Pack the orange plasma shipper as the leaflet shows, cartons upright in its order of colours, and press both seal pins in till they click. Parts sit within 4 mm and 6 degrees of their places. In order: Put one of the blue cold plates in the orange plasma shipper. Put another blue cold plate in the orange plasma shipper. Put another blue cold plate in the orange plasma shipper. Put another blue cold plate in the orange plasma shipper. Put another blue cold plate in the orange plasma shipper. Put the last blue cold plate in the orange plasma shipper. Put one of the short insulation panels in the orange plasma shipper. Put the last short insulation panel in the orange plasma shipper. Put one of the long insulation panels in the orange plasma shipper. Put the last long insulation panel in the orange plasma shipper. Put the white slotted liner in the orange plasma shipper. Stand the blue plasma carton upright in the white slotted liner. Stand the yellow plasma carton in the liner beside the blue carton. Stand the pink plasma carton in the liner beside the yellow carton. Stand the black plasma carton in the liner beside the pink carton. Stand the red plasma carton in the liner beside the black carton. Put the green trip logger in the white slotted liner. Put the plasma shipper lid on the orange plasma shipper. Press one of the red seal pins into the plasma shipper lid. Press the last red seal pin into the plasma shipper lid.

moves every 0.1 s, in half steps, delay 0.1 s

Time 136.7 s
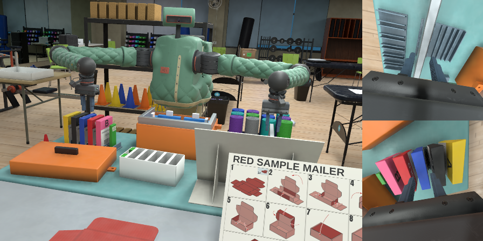C516 R389599628500600500405500533036e320540735 L604600579500600500404500526035e666547690

L498536504
L498522502
L500508504
hold
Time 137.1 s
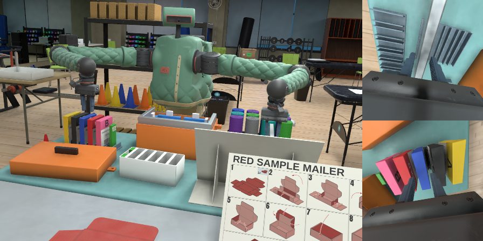C516 R389599628500600500405500533036e320540735 L604609579501600500404501526035e666549690

L498496502
L498496502500500500464
hold
L500496502
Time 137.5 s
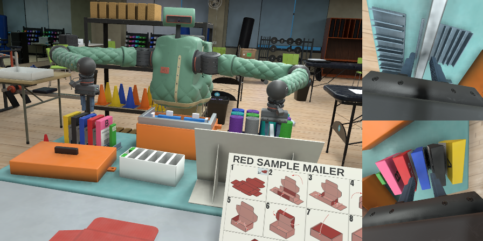C516 R389599628500600500405500533036e320540735 L604609579501600500404501526034e666549690

hold
hold
hold
L498480502
L498458504
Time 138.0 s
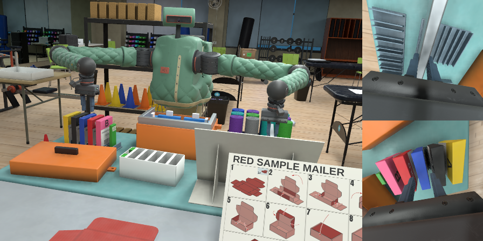C516 R389599628500600500405500533036e320540735 L604609579500600500404500526019e666549690

L494428508498502500500
L488404512500506500500
L474394521500518500500
L461400531500528500500e492486484
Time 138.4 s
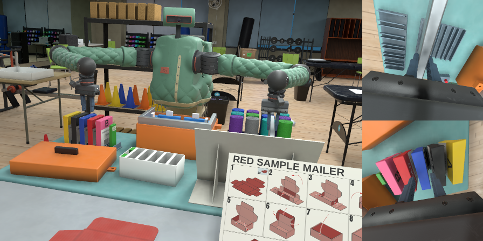C516 R389599628500600500405500533036e320540735 L603596580501600500404501528019e666547691

L455402535500532500500e490484484
Re508502488 L453402537500534500500e486486480
L451408539500534500500
L447410543500534500500
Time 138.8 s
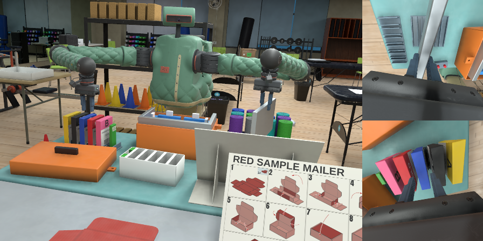C516 R389599628500600500406500533036e320540735 L594575587501600500413501550019e665543689

L437422551500534502500
L427436559500534502500
L421456564500534500500
L415472568500536500500
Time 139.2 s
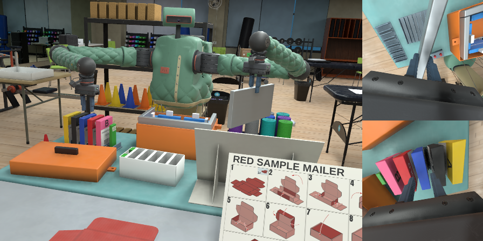C516 R389599628500600500405500533036e320540735 L581559597500600499429500570019e663541687

L415486568500534500500e479490472
L413494568502534500500
L413496568500534500500
L411498572500534500500
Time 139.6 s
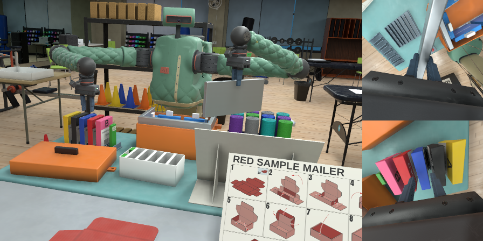C516 R389599628500600500405500533036e320540735 L563556612500600499450501586019e660540682

L415496570502534500500
L413496570502534502500
L411498570500534502500e455494449
L411496572500534500500e451492445
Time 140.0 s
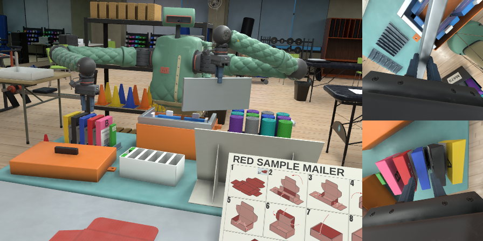C516 R389599628500600500405500533036e320540735 L544556626500600500474500596019e654539674

L413496572500534500500e441492441
L415496568500534500500e441494441
L413496570500534500500e431492437
L415498568502532500500e427492437
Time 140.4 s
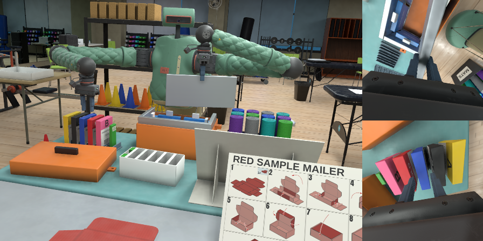C516 R389599628500600500406500533036e320540735 L525556641500600499500501600019e644537663

L425508561502528500500e433498445
L441518549500522500500
L465522529500512502500
L486520514
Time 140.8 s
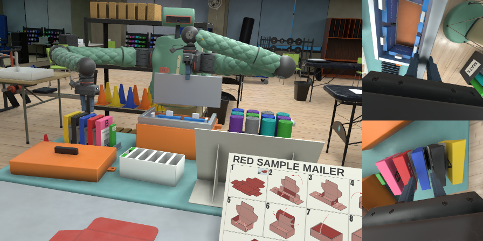C516 R388599628500600500405500533036e320540735 L508559655500600500522500598019e629536652

L498510506
hold
hold
hold
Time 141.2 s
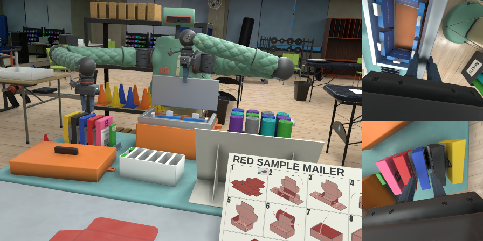C516 R389599628500600500405500533036e320540735 L508562655500600500522500597019e629537652

L500506500500500498500
L500514498
L500522500
L500528502
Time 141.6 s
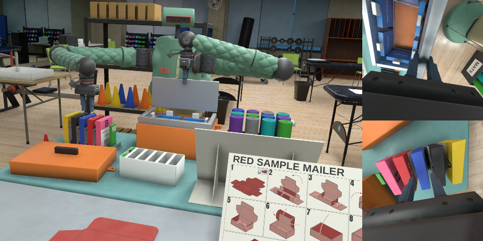C516 R388599628500600500406500533036e320540735 L508565655500600500522500597019e630539652

L500532502
L500530500
L500526502
L498524502
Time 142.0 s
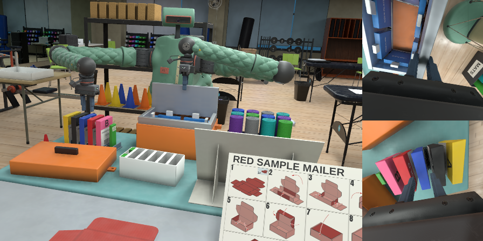C516 R389599628500600500405500533036e320540735 L508572654500600500522500597019e630542652

L498534502
L500546504e500518500
L500556504
L500560502
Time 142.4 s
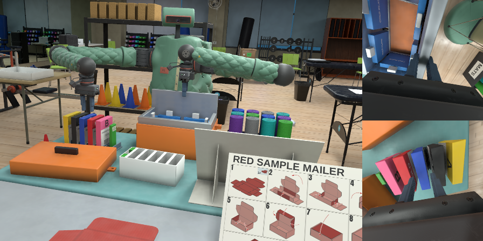C516 R389599628500600500405500533036e320540735 L508582654500600500522500597019e631545653

L500562502
L498558502
L498550504
L500538504
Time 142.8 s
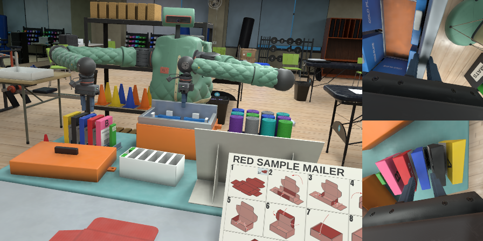C516 R389599628500600500406500533036e320539735 L508596654500600500522500597019e633551654

L500528504
L500522502
L500516502
L500514502
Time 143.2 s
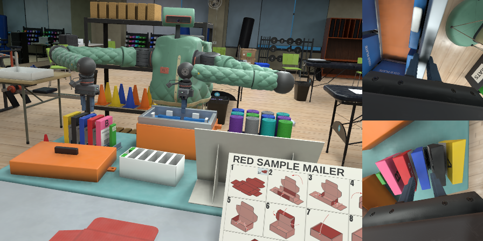C516 R389599628500600500405500533036e320539735 L508603654500600500522500597019e633555654

L498506502
hold
hold
L498500502500500500510
L500500502500500500507
